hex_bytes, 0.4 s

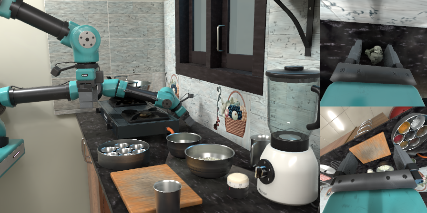R -225 188 1005, 0 100 0, -6 0 100, 94. L 146 439 1703, 63 76 13, 20 0 -98, 57. Camera 465, 0 20 98, 100 2 0

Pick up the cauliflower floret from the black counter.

8008008008008008000008008047FF800800800710
